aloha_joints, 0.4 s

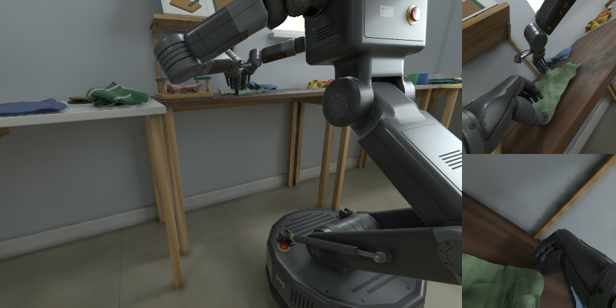R joints 92 -3 -99 39 -142 50 -106, 777 0 804, 32 -4 -95, 94 -9 33, 3, tips 15 38 124, 21 56 126, 4 56 125, -13 57 122, -28 59 109. L joints 39 59 -47 124 19 -33 45, 515 157 810, 47 -28 -84, -73 42 -54, 29, tips 14 -23 125, 21 -67 125, 4 -67 125, -13 -67 122, -28 -69 109. Torso joints 185. Base. Camera -452 625 848, 87 -38 -32, -41 -91 -3
[0.677, 1.028, -0.825, 2.170, 0.324, -0.583, 0.793, 0.30, 0.014, -0.023, 0.125, 0.021, -0.067, 0.125, 0.004, -0.067, 0.125, -0.013, -0.067, 0.122, -0.028, -0.069, 0.109, 1.606, -0.056, -1.723, 0.679, -2.486, 0.868, -1.849, 0.04, 0.015, 0.038, 0.124, 0.021, 0.056, 0.126, 0.004, 0.056, 0.125, -0.013, 0.057, 0.122, -0.028, 0.059, 0.109, 0.185, 0.000, 0.000, 0.000]

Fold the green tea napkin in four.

[0.719, 1.042, -0.821, 2.199, 0.374, -0.619, 0.784, 0.27, 0.015, -0.026, 0.124, 0.021, -0.067, 0.125, 0.004, -0.067, 0.125, -0.013, -0.067, 0.121, -0.027, -0.070, 0.109, 1.637, -0.044, -1.713, 0.711, -2.465, 0.897, -1.865, 0.04, 0.015, 0.037, 0.124, 0.021, 0.056, 0.126, 0.004, 0.056, 0.125, -0.013, 0.057, 0.122, -0.028, 0.059, 0.109, 0.185, 0.000, 0.000, 0.000]
